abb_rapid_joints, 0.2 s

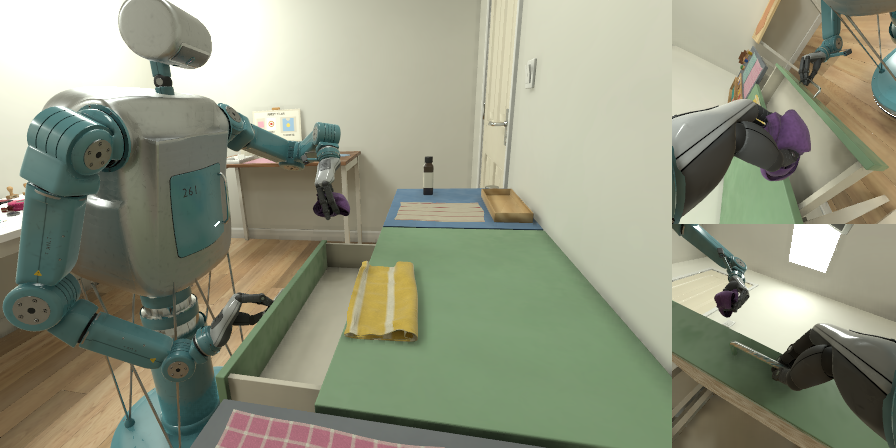R joints -14 12 -24 83 -2 64 1, 353 -83 708, 87 46 -16, 14 7 99, 0, tips 16 43 123, 22 50 125, 7 47 123. L joints 46 59 -33 129 84 -71 -40, 430 190 864, 24 0 -97, -3 100 -1, 21, tips 18 -37 123, 21 -95 127, 4 -50 127. Torso joints 204. Base. Camera 685 -750 1132, -24 92 -30, 97 24 -6
T_ROB_R: MoveAbsJ [-13.7,11.6,-23.9,82.7,-2.1,64.1,0.8], vmax, fine, tool0;
T_ROB_R: g_MoveTo 0.0;
T_ROB_R: Set_thumb [15.9,43.2,123.4];
T_ROB_R: Set_index [21.6,50.1,125.3];
T_ROB_R: Set_middle [7.3,47.0,122.9];
T_ROB_L: MoveAbsJ [46.3,59.0,-32.8,128.6,84.2,-71.3,-39.7], vmax, fine, tool0;
T_ROB_L: g_MoveTo 21.2;
T_ROB_L: Set_thumb [18.2,-36.5,123.5];
T_ROB_L: Set_index [20.7,-95.4,127.2];
T_ROB_L: Set_middle [4.1,-49.9,127.1];
Set_torso [203.8];
Set_base [0.0,0.0,0.0];

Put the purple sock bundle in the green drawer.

T_ROB_R: MoveAbsJ [-18.3,12.3,-24.3,84.1,-2.6,67.2,-0.8], vmax, fine, tool0;
T_ROB_R: g_MoveTo 0.1;
T_ROB_R: Set_thumb [19.8,75.8,105.2];
T_ROB_R: Set_index [18.9,26.6,112.3];
T_ROB_R: Set_middle [5.1,40.5,118.9];
T_ROB_L: MoveAbsJ [46.2,59.0,-32.8,128.8,84.2,-71.2,-39.7], vmax, fine, tool0;
T_ROB_L: g_MoveTo 5.7;
T_ROB_L: Set_thumb [15.8,-39.8,122.5];
T_ROB_L: Set_index [20.8,-96.6,126.9];
T_ROB_L: Set_middle [3.9,-43.7,124.3];
Set_base [0.1,-0.1,0.0];
